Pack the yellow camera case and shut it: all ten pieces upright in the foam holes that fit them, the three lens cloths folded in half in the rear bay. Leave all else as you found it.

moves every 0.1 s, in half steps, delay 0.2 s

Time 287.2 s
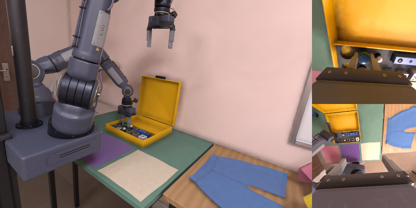C516 R499493470500600500580500440110e452452409 L457617524500600500580500441033e407498516

hold
L499498499500500500510
L499498499500500500508
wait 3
L497500500
hold
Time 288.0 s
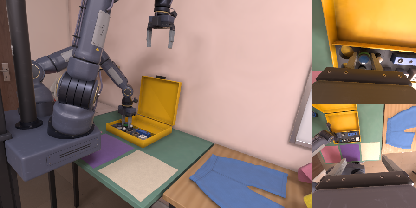C516 R499493470500600500580500440110e452452409 L457617524500600500580500441041e407498516

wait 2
L499490499
L499480499
L499466499
L499458499
L499460499
L499474499
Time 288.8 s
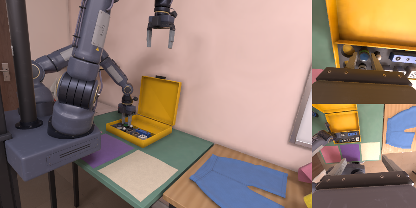C516 R499493470500600500580500440110e452452409 L457611524500600500581500441041e405494516

L497486500
hold
hold
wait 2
L499494504500500500513
L497488511
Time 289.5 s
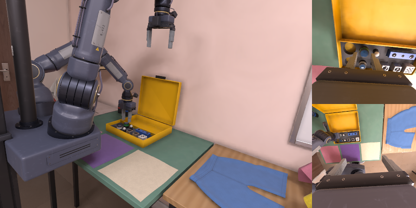C516 R499493470500600500580500440110e452452409 L457608524500600500580500441041e403492515

L495480526501500499500
L491478541
L488482564504500499500
L485492581506500497500
L484498588507502496500
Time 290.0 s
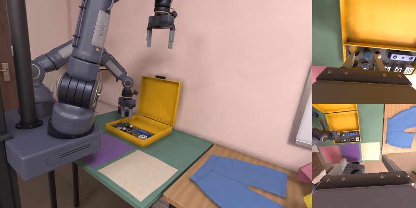C516 R499493470500600500580500440110e452452409 L455604533500600501580500441054e400491518

L481500591506502494500
L483500589507500493500
L483500592508500494500
L484498594507500496500
L483498592507500496500
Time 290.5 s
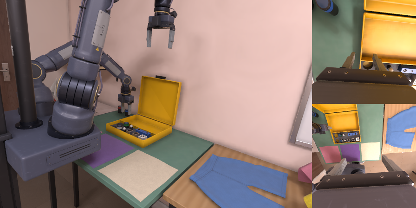C516 R499493470500600500580500440110e452452409 L451604556505600507580500440054e394495526

L481500591507500496500e473534533
L483500592508500494500e476538533
L483498592507500493500
L484500588506500494500
L491516584506500497500
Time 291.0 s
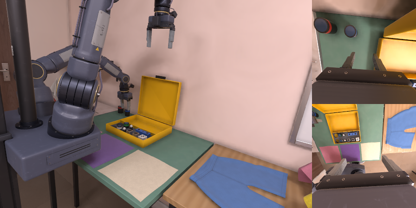C516 R499493470500600500580500440110e452452409 L447604580509599512580500440054e388504533

L501534571506500497500
L509544551
L512542528
L511534514
L506522508
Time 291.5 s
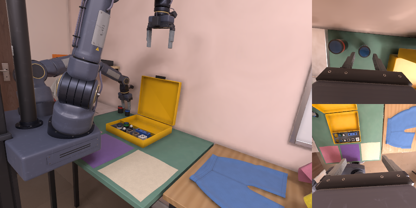C516 R499493470500600500580500440110e452452409 L447612596511598515580500440054e390520537

L503508503
hold
hold
L499498499
L499498499500500500495
hold
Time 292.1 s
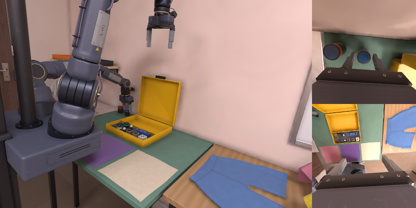C516 R499493470500600500580500440110e452452409 L448615598511598516580500440054e391525537

hold
hold
L499498499500500500495
L499498499500500500495
L499498499500500500495
L499498499501500499495
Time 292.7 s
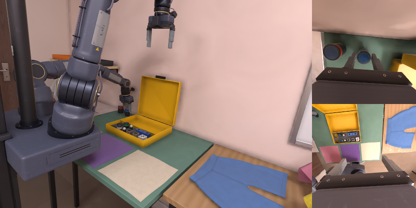C516 R499493470500600500580500440110e452452409 L448615598511598515580500440044e391525537

L499498499501500499495
L499498499500500500495
hold
L499498499500500500495
hold
